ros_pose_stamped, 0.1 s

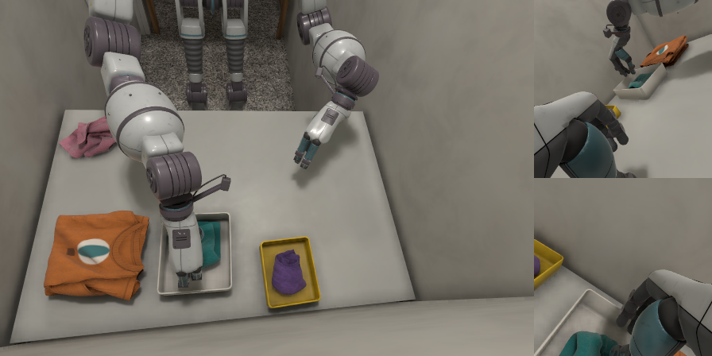R 914 -110 95, 3 -2 -100, 100 -7 4, 27, tips 21 34 153, 30 82 154, 6 82 155. L 646 228 99, 19 -15 -97, -77 60 -24, 44, tips 21 -26 153, 30 -90 154, 6 -90 154. Base. Camera 1035 -42 822, -40 18 -90, 14 98 13
right_pose: {position: {x: 0.9139, y: -0.1100, z: 0.0952}, orientation: {x: 0.730, y: 0.683, z: 0.004, w: 0.020}}
right_gripper: {position: 0.0274}
right_thumb: {thumb_x: 0.0212, thumb_y: 0.0343, thumb_z: 0.1530}
right_index: {index_x: 0.0301, index_y: 0.0822, index_z: 0.1545}
right_middle: {middle_x: 0.0058, middle_y: 0.0819, middle_z: 0.1546}
left_pose: {position: {x: 0.6461, y: 0.2281, z: 0.0985}, orientation: {x: -0.436, y: 0.892, z: -0.109, w: 0.052}}
left_gripper: {position: 0.0440}
left_thumb: {thumb_x: 0.0211, thumb_y: -0.0258, thumb_z: 0.1534}
left_index: {index_x: 0.0301, index_y: -0.0903, index_z: 0.1542}
left_middle: {middle_x: 0.0058, middle_y: -0.0902, middle_z: 0.1543}
base: {forward: 0.0000, left: 0.0000, turn_left: 0.000}

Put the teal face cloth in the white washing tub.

right_pose: {position: {x: 0.9094, y: -0.1177, z: 0.1113}, orientation: {x: 0.730, y: 0.682, z: 0.002, w: 0.042}}
right_gripper: {position: 0.0275}
right_thumb: {thumb_x: 0.0211, thumb_y: 0.0344, thumb_z: 0.1530}
right_index: {index_x: 0.0301, index_y: 0.0821, index_z: 0.1544}
right_middle: {middle_x: 0.0057, middle_y: 0.0826, middle_z: 0.1544}
left_pose: {position: {x: 0.6461, y: 0.2282, z: 0.0985}, orientation: {x: -0.436, y: 0.892, z: -0.108, w: 0.052}}
left_gripper: {position: 0.0439}
left_thumb: {thumb_x: 0.0211, thumb_y: -0.0255, thumb_z: 0.1535}
left_index: {index_x: 0.0301, index_y: -0.0901, index_z: 0.1542}
left_middle: {middle_x: 0.0058, middle_y: -0.0909, middle_z: 0.1544}
base: {forward: -0.0001, left: 0.0000, turn_left: 0.000}
